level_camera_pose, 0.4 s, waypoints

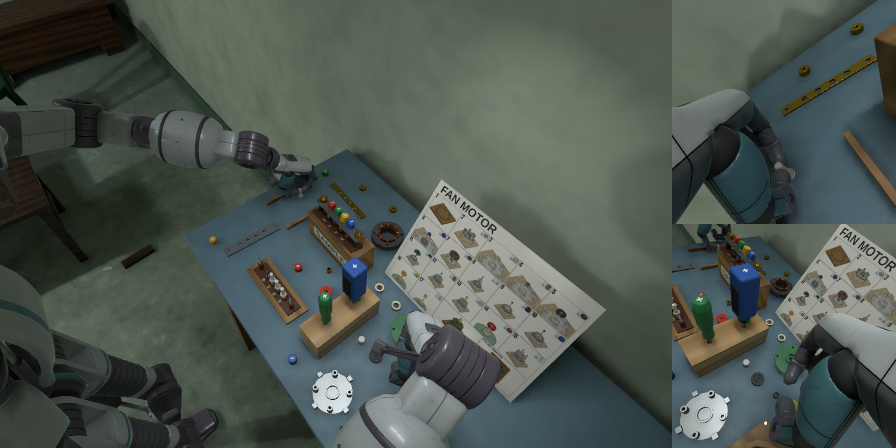R 101 799 298, -29 95 -10, 31 20 93, 8, tips 24 38 133, 26 78 136, 9 54 92. L -128 987 902, 0 100 1, -80 1 -60, 0, tips 24 -43 133, 27 -69 136, 9 -54 88. Base. Camera 999, -1 79 62, 100 2 0
R525700325471595490531520593008t500500500i500500500m500500500 L468747476500600501420501440000t500500500i500500500m500500500 B500500500

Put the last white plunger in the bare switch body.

Rt500499500m500500499 L468745475500600501420501440000t500498499i500501499m500500499
